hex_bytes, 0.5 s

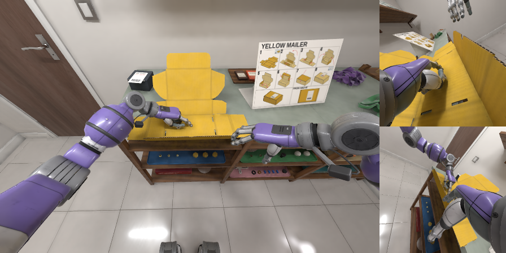R 196 366 206, -15 98 9, -84 -18 52, 96, tips 19 -8 124, 21 102 126, 4 107 125, -13 109 121. L -57 461 381, 23 97 5, -95 24 -21, 0, tips 32 -78 95, 29 -110 121, 5 -40 64, -10 -38 59. Base. Head 0 50. Camera 1316, 0 77 64, 100 0 0

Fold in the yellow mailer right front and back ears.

78C89F7FB8248A69CD1257DB8558107FB7B78197FD7A18028017967FF800800800800800800FFF800800800800800800800800800800800800800800800800800
